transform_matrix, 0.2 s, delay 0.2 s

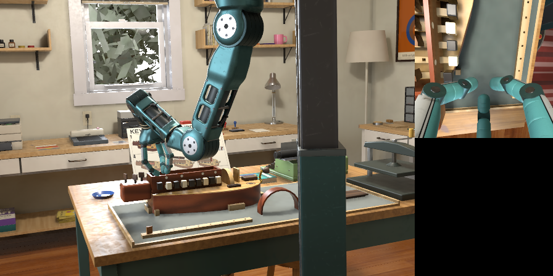R 385 -265 176, -23 6 -97, -4 100 7, 20, tips 0 -19 153, 16 9 153, -15 9 152. Base. Camera -16 1230 503, 16 -98 -14, -99 -16 -3
matrix: -0.973 -0.044 -0.226 0.385 -0.059 0.997 0.058 -0.265 0.222 0.070 -0.972 0.176; gripper: 0.020; thumb: 0.000 -0.019 0.153; index: 0.016 0.009 0.153; middle: -0.015 0.009 0.152
base: 0.000 0.000 0.000

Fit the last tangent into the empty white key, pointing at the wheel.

matrix: -0.984 -0.075 -0.161 0.388 -0.087 0.994 0.069 -0.169 0.155 0.082 -0.985 0.139; thumb: 0.000 -0.018 0.152; index: 0.016 0.009 0.152; middle: -0.016 0.009 0.153
base: 0.000 0.000 -0.001
